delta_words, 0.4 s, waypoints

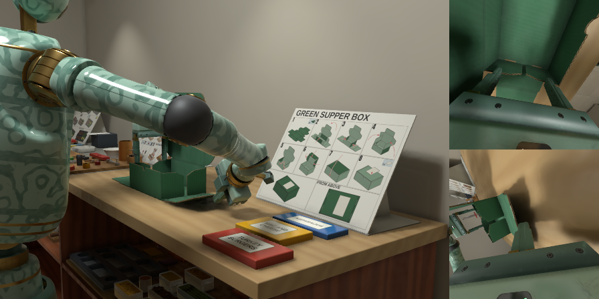R -17 294 1221, -40 61 69, 33 79 -51, 0. L -246 234 1539, 0 100 0, -81 0 -58, 89. Base. Camera 327, 0 13 99, 100 0 0

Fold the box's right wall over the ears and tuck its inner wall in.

R left 20 up 34 away 30 tipaway 4 ccw 4 tipleft 5 open 1 L left 1 down 11 away 1 tipnear 1 tipleft 1 open 1 B500500500
